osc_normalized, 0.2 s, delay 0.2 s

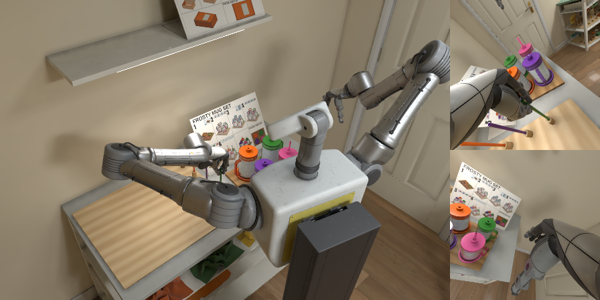R 489 -465 386, 0 0 -100, 100 0 0, 104, tips 9 -10 133, 25 112 135, 7 113 135, -11 113 131. L 540 43 193, 1 -4 -100, -26 96 -4, 0, tips 17 -41 134, 26 -59 135, 7 -54 135, -11 -43 70. Base. Camera -547 536 1320, 69 -33 -64, -42 -91 1

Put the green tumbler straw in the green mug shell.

[0.000, 0.000, 0.000, 0.000, 0.000, 0.000, -1.00, 0.000, 0.000, 0.000, 0.000, 0.000, 0.000, 0.000, 0.000, 0.000, 0.000, 0.000, 0.000, 0.001, 0.001, 0.096, 0.000, 0.000, 0.000, 1.00, -0.004, 0.007, -0.002, 0.000, 0.000, 0.000, 0.000, 0.000, 0.000, 0.000, 0.000, 0.000, 0.000, 0.000, 0.000]
